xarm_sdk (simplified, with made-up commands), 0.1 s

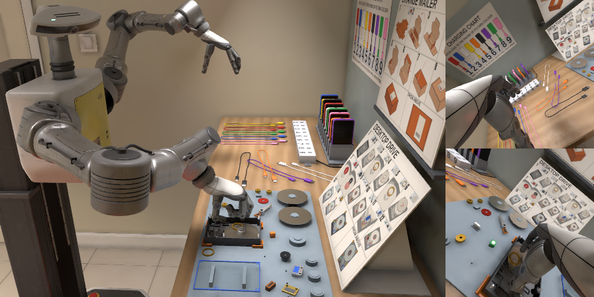R 531 -147 43, 6 1 -100, 99 12 6, 20, tips 16 26 122, 17 77 124, 7 47 80, -11 43 72. L 452 418 335, 0 0 -100, -100 0 0, 104, tips 9 10 133, 25 -112 135, 6 -113 135, -11 -113 131. Base. Camera 605 -1133 662, -9 92 -38, 100 9 -2
right.set_servo_cartesian([530.7, -147.4, 42.6, 176.6, 0.0, 97.0])
right.set_gripper_position(164)
right.move_thumb(15.6, 25.9, 122.2)
right.move_index(16.9, 77.4, 123.8)
right.move_middle(6.9, 46.9, 80.3)
right.move_ring(-10.7, 43.3, 71.8)
left.set_servo_cartesian([451.5, 418.3, 334.8, -179.8, -0.1, -90.0])
left.set_gripper_position(850)
left.move_thumb(8.8, 9.9, 133.1)
left.move_index(24.9, -112.5, 134.8)
left.move_middle(6.5, -112.6, 135.3)
left.move_ring(-11.4, -113.3, 131.3)
base.move(0.0, 0.0, 0.0)

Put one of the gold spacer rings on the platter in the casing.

right.set_servo_cartesian([539.6, -149.0, 47.0, 177.0, -0.2, 98.0])
right.set_gripper_position(169)
right.move_thumb(15.2, 25.4, 122.1)
right.move_index(16.9, 76.4, 123.8)
right.move_middle(6.9, 47.0, 80.3)
right.move_ring(-10.7, 43.3, 71.9)
left.set_servo_cartesian([451.7, 418.3, 334.7, -179.8, -0.1, -90.0])
